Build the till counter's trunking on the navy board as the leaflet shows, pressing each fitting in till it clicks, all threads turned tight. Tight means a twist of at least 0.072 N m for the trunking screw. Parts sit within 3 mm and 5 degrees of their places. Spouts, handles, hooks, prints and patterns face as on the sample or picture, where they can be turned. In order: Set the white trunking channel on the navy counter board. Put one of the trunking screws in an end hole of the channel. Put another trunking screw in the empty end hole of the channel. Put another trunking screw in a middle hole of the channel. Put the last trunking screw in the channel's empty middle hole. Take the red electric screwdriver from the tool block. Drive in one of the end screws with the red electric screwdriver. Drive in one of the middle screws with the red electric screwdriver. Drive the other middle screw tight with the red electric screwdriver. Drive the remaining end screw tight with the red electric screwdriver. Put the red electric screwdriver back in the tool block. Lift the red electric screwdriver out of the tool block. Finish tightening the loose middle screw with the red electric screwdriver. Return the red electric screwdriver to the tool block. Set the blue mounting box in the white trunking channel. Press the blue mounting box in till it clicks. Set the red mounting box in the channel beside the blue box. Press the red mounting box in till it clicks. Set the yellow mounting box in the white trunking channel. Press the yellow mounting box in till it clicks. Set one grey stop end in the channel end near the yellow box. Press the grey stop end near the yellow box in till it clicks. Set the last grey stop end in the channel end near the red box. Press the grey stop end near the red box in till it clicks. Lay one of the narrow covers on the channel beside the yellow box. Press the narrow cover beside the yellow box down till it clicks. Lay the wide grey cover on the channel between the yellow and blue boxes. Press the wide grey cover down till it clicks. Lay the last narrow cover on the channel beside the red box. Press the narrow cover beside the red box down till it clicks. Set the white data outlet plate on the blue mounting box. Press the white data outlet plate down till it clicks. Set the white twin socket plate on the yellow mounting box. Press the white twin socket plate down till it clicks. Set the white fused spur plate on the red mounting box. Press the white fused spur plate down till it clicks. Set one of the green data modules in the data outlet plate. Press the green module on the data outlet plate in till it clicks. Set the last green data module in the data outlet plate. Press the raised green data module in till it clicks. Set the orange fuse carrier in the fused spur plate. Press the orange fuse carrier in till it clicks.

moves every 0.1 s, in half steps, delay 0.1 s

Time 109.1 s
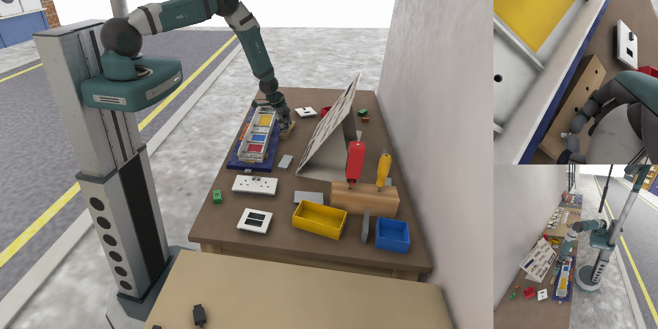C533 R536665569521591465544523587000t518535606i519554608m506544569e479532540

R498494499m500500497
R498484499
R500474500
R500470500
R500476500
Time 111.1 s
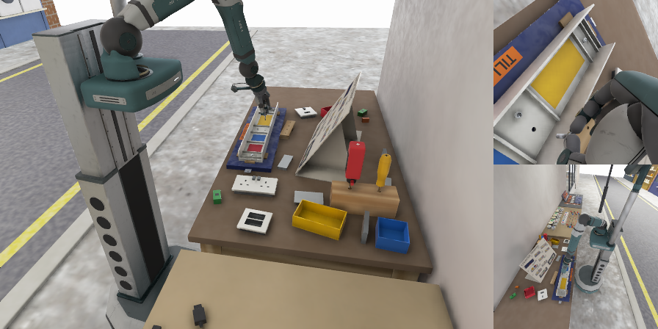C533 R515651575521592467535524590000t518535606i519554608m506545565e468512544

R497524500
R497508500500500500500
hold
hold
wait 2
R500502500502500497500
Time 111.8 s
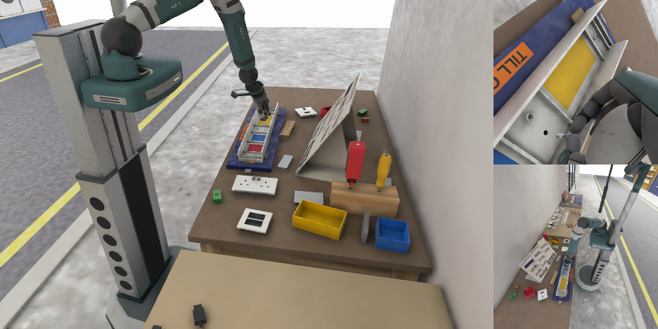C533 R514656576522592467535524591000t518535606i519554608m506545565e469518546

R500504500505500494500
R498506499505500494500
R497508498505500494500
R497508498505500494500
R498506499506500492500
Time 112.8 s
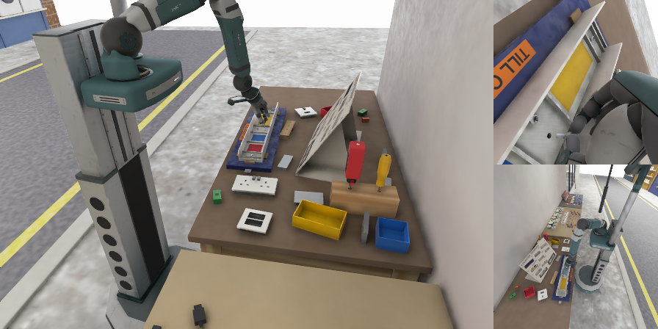C533 R514659576531592474537513592000t518535606i519554608m506545565e470521546

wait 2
R500504500
R502508501
R500508500
R500508500
R500508500
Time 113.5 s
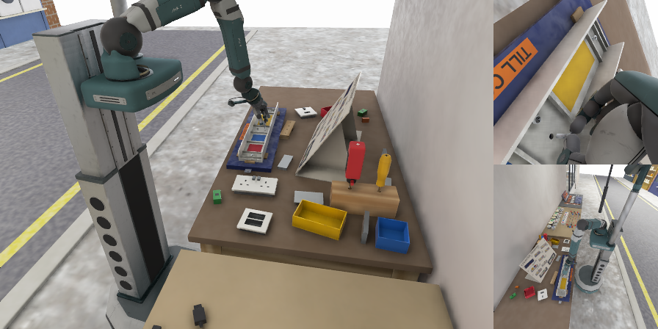C533 R514660576531592474537513592000t518535606i519554608m506545565e471522547

R500508500
R498506499
R498506499
hold
hold
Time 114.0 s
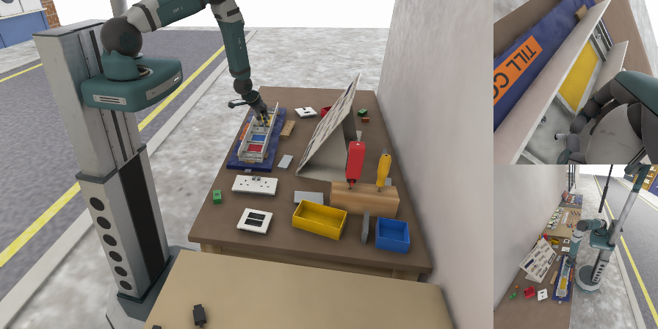C533 R514662576531592474537513592000t518535606i519554608m506545565e471524547

R500500500
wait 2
R500502500
R500504500
R500504500
R500502500
hold
R500500500t499503498
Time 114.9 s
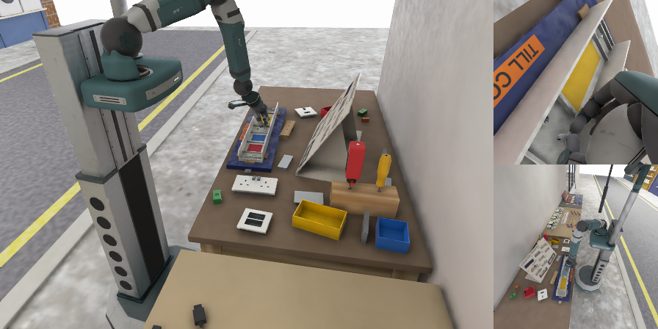C533 R514663576531592474537513592000t518535606i519554608m506545565e471525547

hold
hold
hold
R500502500
Rt500502499i500498499m500500501
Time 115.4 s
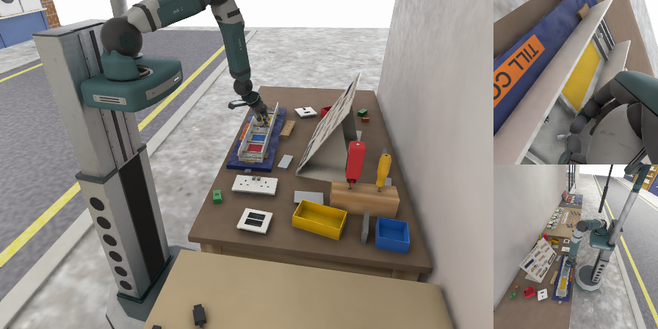C533 R514663576531592474537513592000t517535606i519554608m506545565e471525547

Rt501502499
Rm500499502
hold
hold
R500502500
hold
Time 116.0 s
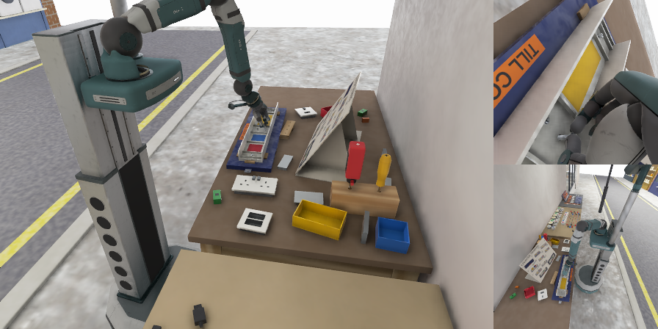C533 R514663576531592474537513592000t517535606i519554608m506543567e471525547

hold
R498492499t500503499i501497498
R500482497i501496498m500501499
R501476498
R501478498
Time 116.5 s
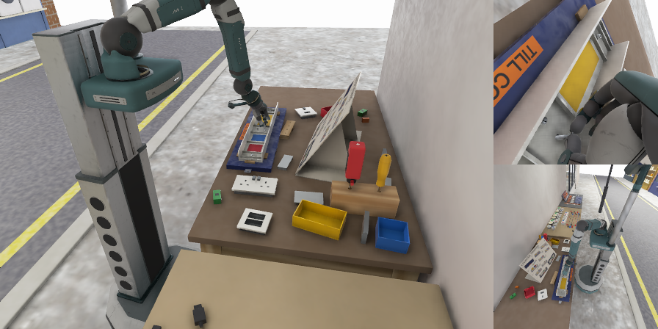C533 R514661576531592474537513592000t517535606i519554608m506544567e471523547

R500486500m500500499
hold
hold
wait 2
R500500500503502500500
R500500500505504496500
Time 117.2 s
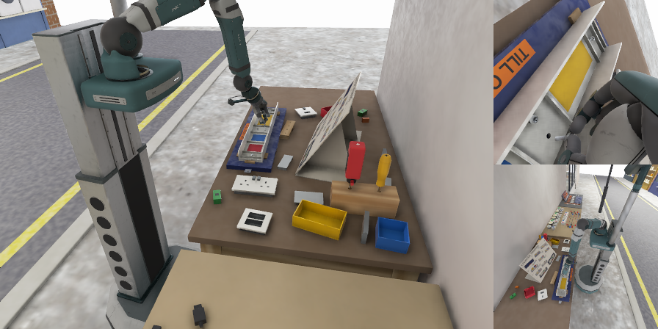C533 R514659576531592474537513592000t517535606i519554608m506544566e470521546

R500500500506504495500
R500500500506504495500
R498500499505504496500
R498500499505504496500
R500500500505502496500
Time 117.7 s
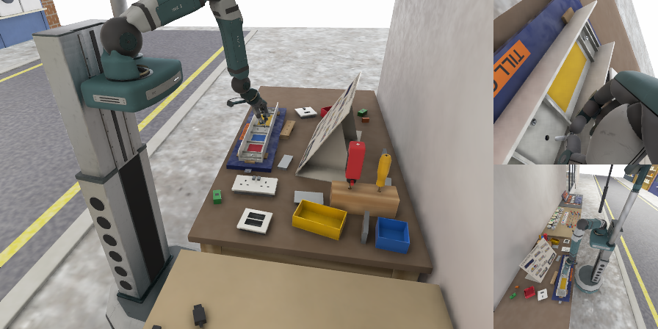C533 R514659576533592478540507591000t517535606i519554608m506544566e471521546

R500500500505502496500
hold
hold
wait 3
R500504500
R500506500
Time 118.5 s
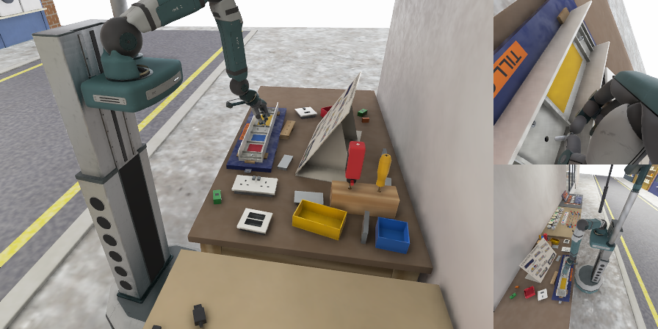C533 R514659576535592481542503591000t517535606i519554608m506544566e471522546

R500508500
R500508500
R500508500
R500508500
R500508500
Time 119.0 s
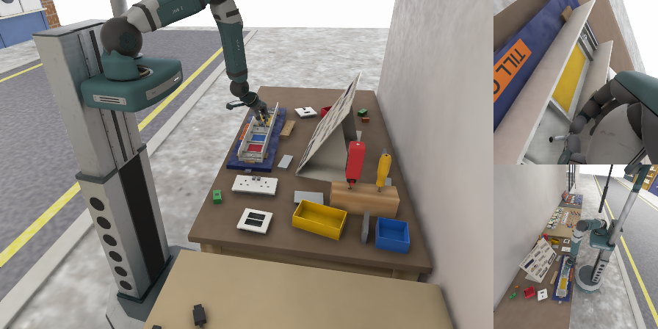C533 R514661576535592481542503591000t517535606i519554608m506544566e471524547

R500506500
R498504499
hold
hold
hold
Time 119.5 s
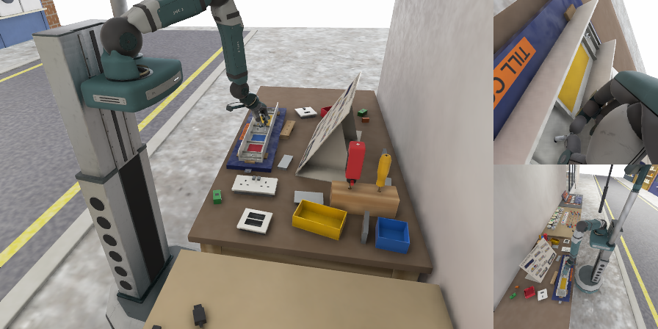C533 R514662576535592481542503591000t517535606i519554608m506544566e472525547

hold
R500500500
R500502500
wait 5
R500502500
Rt501504498
R500502500
hold
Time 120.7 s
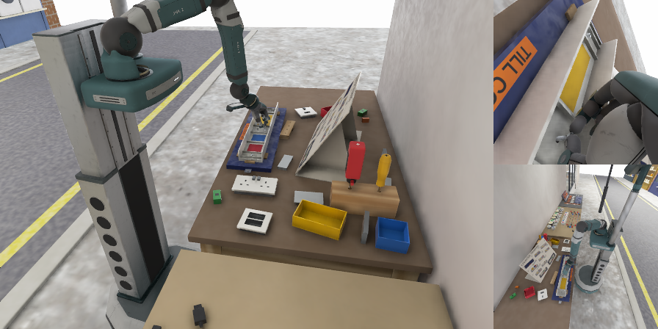C533 R514663576535592481542503591000t517535606i519554608m506544566e472526547

hold
hold
hold
R501502498
hold
R500502500
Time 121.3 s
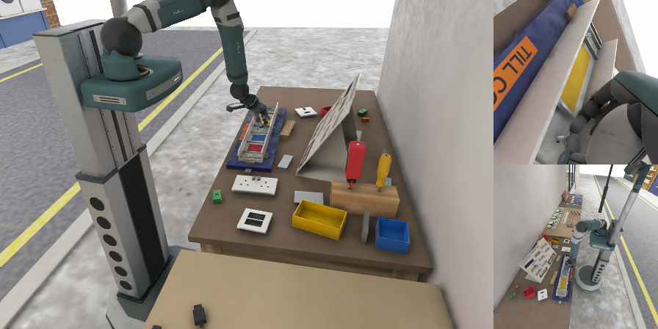C533 R514663576535592481542503591000t517535606i519554608m506544566e472526547

hold
hold
hold
hold
R498502499
hold
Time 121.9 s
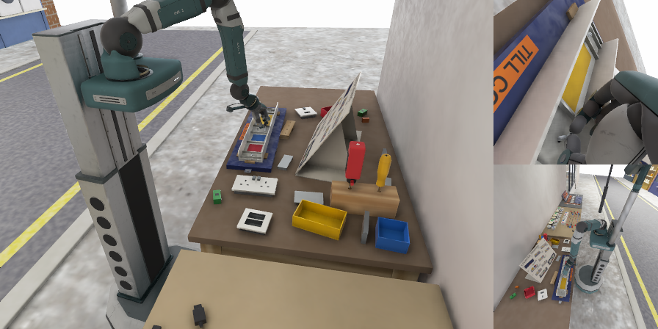C533 R514663576535592481542503591000t517535606i519554608m506544566e472527547

R500502500
hold
hold
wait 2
Rt500502499i500498499
Rt500500501i500499500
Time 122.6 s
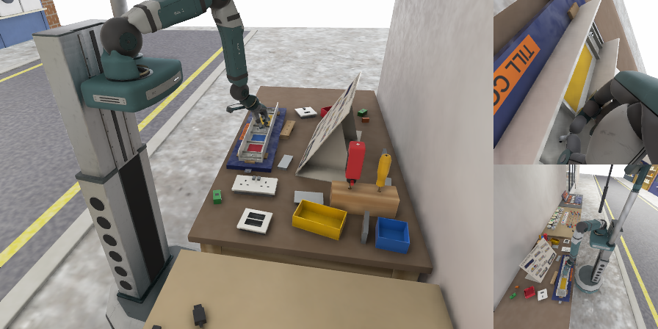C533 R514664576535592481542503591000t517535606i519554608m506544566e472527547

Rt500498500i500502500
Rt500495501i500505500
Rt500496500i499508500m500500502
Rt500499500m500499505
Rm500500506
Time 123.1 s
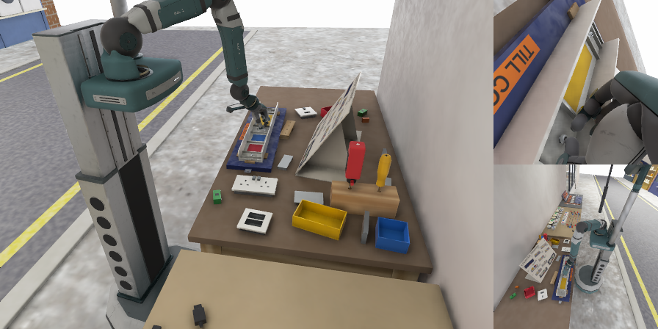C533 R514664576535592481542503591005t517531607i519558608m506544566e472527547

Rm500500505
Rt500501500m500500502
Rm500500502
Rm500500502
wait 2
R500474500
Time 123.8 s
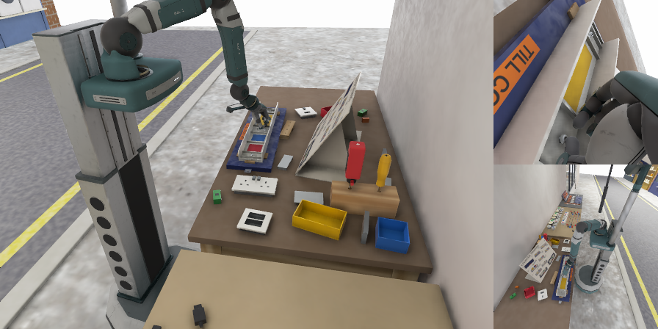C533 R514664576535592481542503591005t517533606i518562608m506544574e472527547

R499448494500502500500t500494500i499506499
R495440472502508501500t499484502i498517501
R497444446503514502500t497482509i497522512
R512452422505522504500t497480513i498516512
R528462407505530506500t497487511
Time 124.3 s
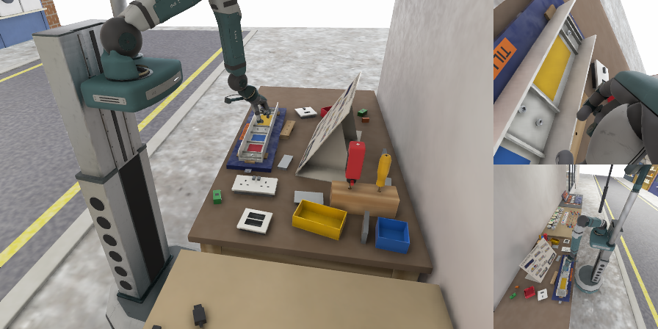C533 R514650566532593480551502586035t515514615i515584619m506544574e471513540

R538468399505534506500t499493505i500504503
R539470398505534506500t499499501
R536468398506534505500t500499500
R537468396506536505500t501499500
R537468396506536505500
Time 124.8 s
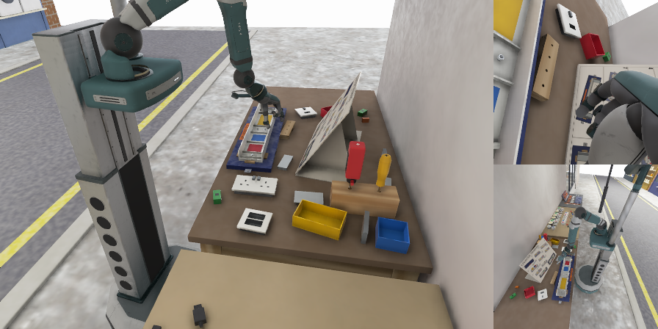C533 R522642543521595478573500568044t514507620i515588621m506544574e474506526

R539468395508534503500
R537468396506534502500
R536468395508534503500
R533466393508534503500
R525468393508534503500
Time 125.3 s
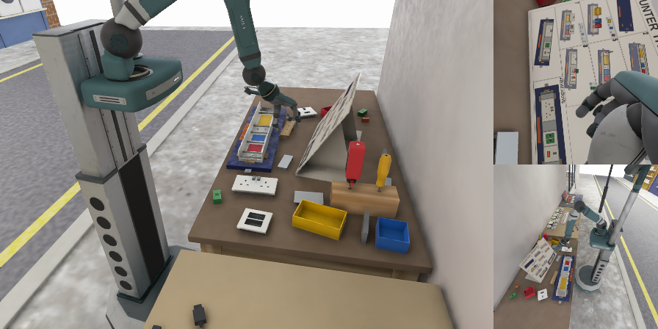C533 R532634516510597480591499541045t515506620i515588621m506544574e474499509

R512466391508534503500
R499466391507534500500
R485468391507534500500
R478468390507534500500
R477468392507534500500
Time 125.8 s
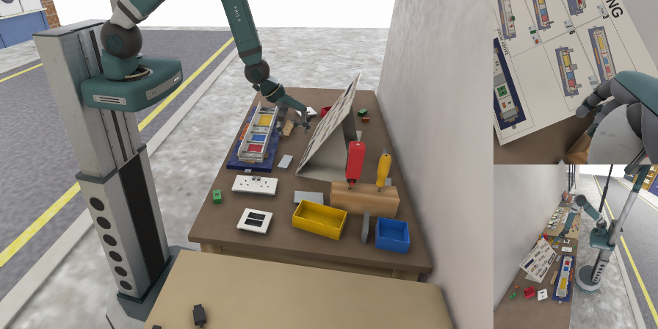C533 R532625489503599485599498510045t515506620i515588622m506544574e469492494

R474468393507534500500
R474468393507534500500
R472468391507536500500
R474468393507536500500
R473470394507534500500
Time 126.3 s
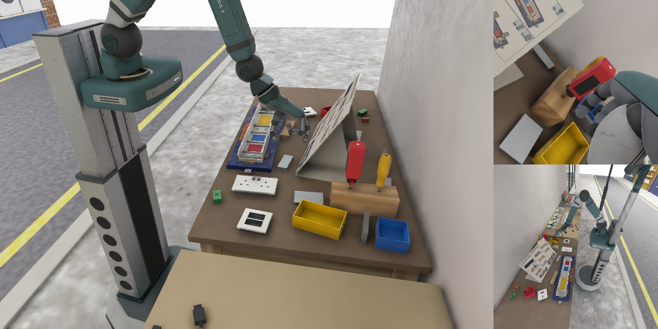C533 R525616461500600492597499477045t515506620i515588622m506544574e460486482

R474468393506534499500
R477470392507534497500
R498472393506530499500
R525478397506522499500
R554488411503512500500
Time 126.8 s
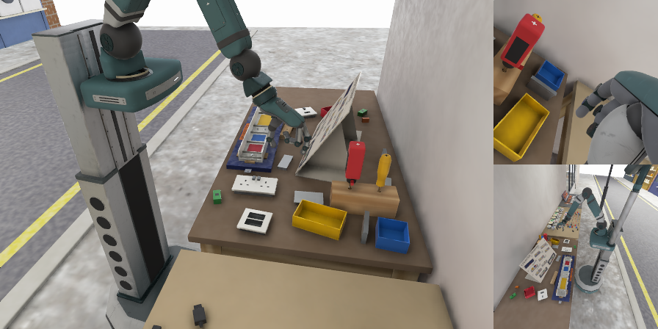C533 R522608434499600500586500450045t515506620i515588622m506544574e452483472

R577496427500506500500
R590498437
R591500442498500499500
R592500443
R592500443
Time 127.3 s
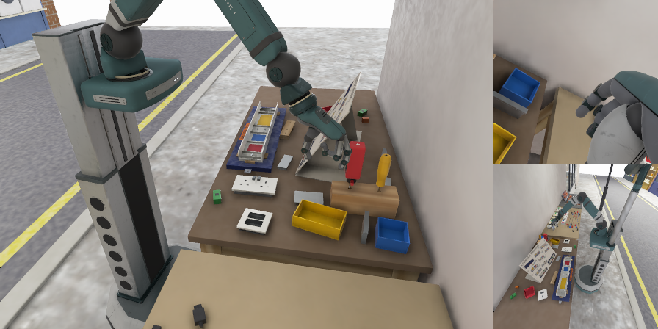C533 R544607416499600501584501446045t515506620i515588622m506544574e461495464

R589500448498498499500
R583500453
R567500462
R550500472
R528500485
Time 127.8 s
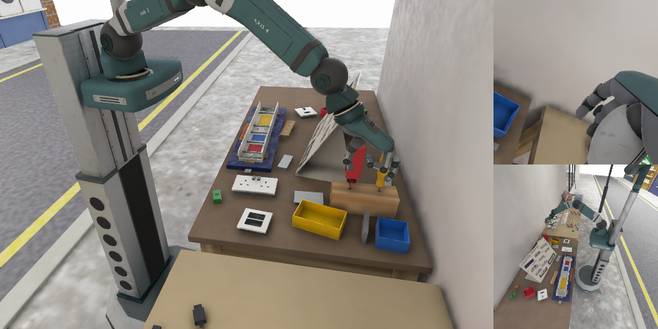C533 R565607403499600501585501447045t515506620i515588622m506544574e471513457

hold
hold
hold
hold
hold
Ri500501500m500500501
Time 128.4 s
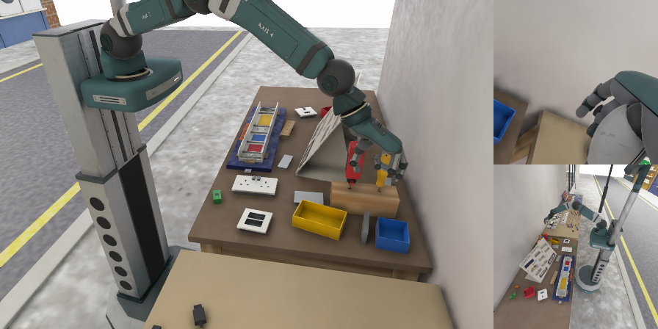C533 R567607402500600500585500447045t515506620i515588622m506544574e473517457

Rt501496502i502505503m499501512
Rt501490504i505512504m498514535
Rt501486503i507514502m499537546
Rt500487501i506508501m501557536
Rt499492499i504506499m502542517
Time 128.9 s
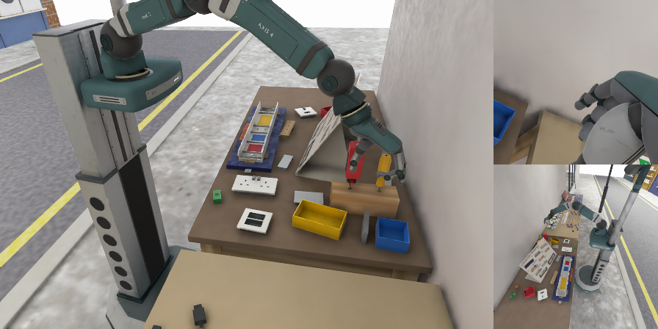C533 R567607402500600500585500447076t516493624i521602625m504567618e473517457

Rm502527502
Rm501512499
hold
hold
B498500505
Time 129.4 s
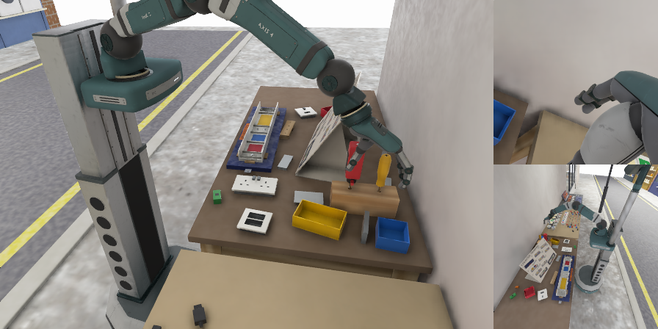C533 R567607402500600500585500447096t515488623i523606624m507606626e473517457

B493500518
R500498503 B486500537
B480499553
R498498506 B477499561
B477499559
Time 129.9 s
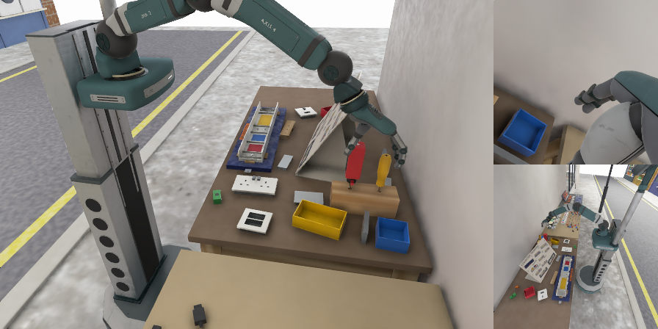C533 R572607426500600500590500457096t515488623i523606624m507606626e472517466

B480499551
B485499537
R501500499 B493500518
R502500496
R503502495
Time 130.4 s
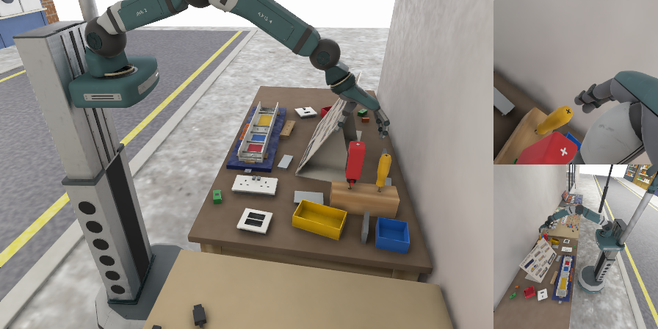C533 R573607454500600500596500470096t515488623i524606624m507606626e468517482

hold
hold
hold
hold
hold
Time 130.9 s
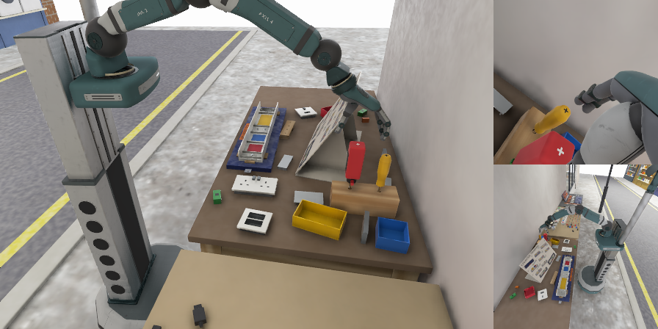C533 R573607452500600500595500470096t515488623i524606624m507606626e468517481

hold
hold
R495500494500502500500t500509501i500491501m500491499
R491500486t500511501i500488501m500488499
R493498488t500515501i500487501m500488500
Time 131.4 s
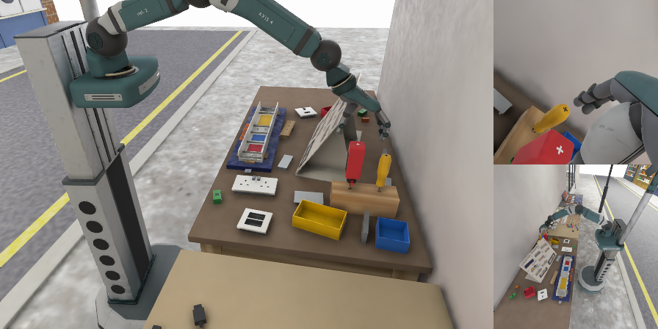C533 R572607452500600500595500469093t515493624i523600625m507601625e468517481

Rt500506500i500496500m500499500
Rt500505500i500498500m500497500
Rt500504500i500497500m500495500
Ri500496500
Rt500501500i501500500m500499500
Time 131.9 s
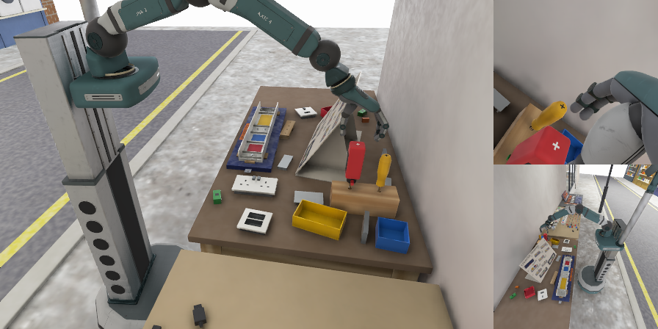C533 R572607450500600500595500469070t515505624i523590626m507590625e468517481

R500504500t500505500i500499500m500499500
R500518500t500502500m500499500
R500534497t500505500i500497500m500496500
R500544497t500498500i500498500m500498500
R500550497502502499500
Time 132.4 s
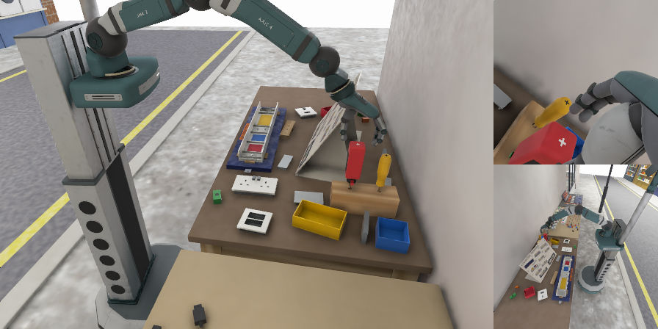C533 R572612450499600500595501469064t515509624i524588626m507588625e468519480

R500552500
R500552500
R500544500
R500532500
R500516500
